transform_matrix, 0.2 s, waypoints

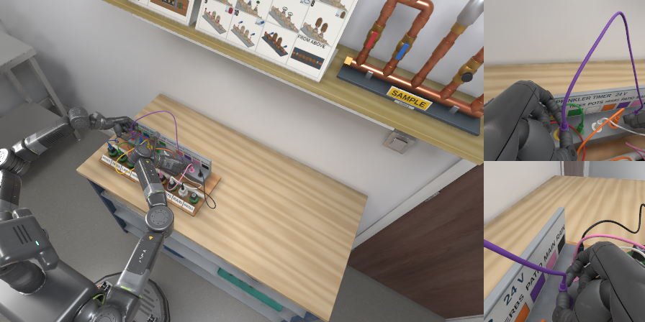R 681 -6 936, 62 -1 -78, 3 -100 4, 2, tips 17 34 106, 18 57 108, 7 45 62, -10 43 56, -22 42 51. L 629 205 1034, 2 -69 -72, -100 -4 0, 2, tips 18 -34 106, 19 -56 109, 7 -45 63, -10 -43 56, -22 -42 51. Base. Camera 132 -484 2035, 53 19 -83, 48 -87 10
right matrix: 0.781 0.035 0.623 0.681 0.050 -0.999 -0.007 -0.006 0.622 0.037 -0.782 0.936; gripper: 0.002; thumb: 0.017 0.034 0.106; index: 0.018 0.057 0.108; middle: 0.007 0.045 0.062; ring: -0.010 0.043 0.056; little: -0.022 0.042 0.051
left matrix: 0.031 -0.999 0.025 0.629 -0.721 -0.039 -0.692 0.205 0.692 0.004 -0.722 1.034; gripper: 0.002; thumb: 0.018 -0.034 0.106; index: 0.019 -0.056 0.109; middle: 0.007 -0.045 0.063; ring: -0.010 -0.043 0.056; little: -0.022 -0.042 0.051
base: 0.000 0.000 0.000

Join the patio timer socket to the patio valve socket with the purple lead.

right matrix: 0.777 0.034 0.629 0.680 0.043 -0.999 0.002 -0.006 0.628 0.025 -0.778 0.933; gripper: 0.000; thumb: 0.018 0.040 0.103; index: 0.019 0.051 0.105; ring: -0.010 0.044 0.055
left gripper: 0.000; thumb: 0.019 -0.046 0.100; index: 0.021 -0.044 0.101; middle: 0.007 -0.045 0.062; ring: -0.010 -0.043 0.055; little: -0.021 -0.041 0.051
